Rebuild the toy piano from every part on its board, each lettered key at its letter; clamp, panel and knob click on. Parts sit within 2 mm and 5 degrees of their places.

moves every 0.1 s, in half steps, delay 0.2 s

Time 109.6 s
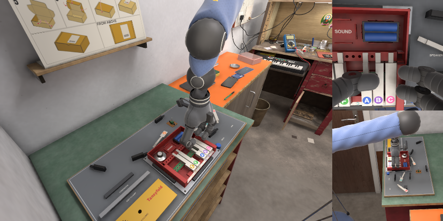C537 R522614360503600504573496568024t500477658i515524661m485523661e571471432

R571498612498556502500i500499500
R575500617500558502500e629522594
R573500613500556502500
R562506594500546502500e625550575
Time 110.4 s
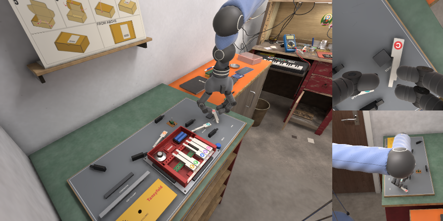C537 R548615402500600500600500506022t500477658i515522660m485521660e619481467

R505502505502504500500
hold
hold
hold
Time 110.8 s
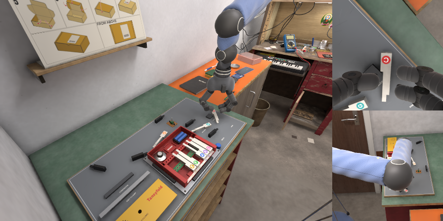C537 R551617406500600500600500498022t500477658i515522660m485521660e625487470

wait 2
R500498502
R499500506
R497504508500498500500
R497508508
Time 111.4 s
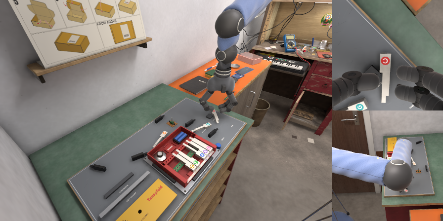C537 R551617407500600500600500498022t500477658i515522660m485521660e626487470

R497512506500498500500
R499512504
R500512500
R500510498
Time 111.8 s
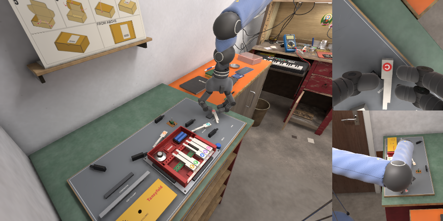C537 R550620409500600500600500499022t500477658i515522660m485521660e626488470

R500508498
R500504498
hold
hold
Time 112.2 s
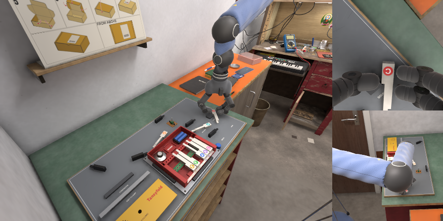C537 R550622409500600500600500499022t500477658i515522660m485521660e625489470

hold
Rt500505500i500495500m500495500
hold
Ri500495500m500495500
Rt500503500i500495500m500495500
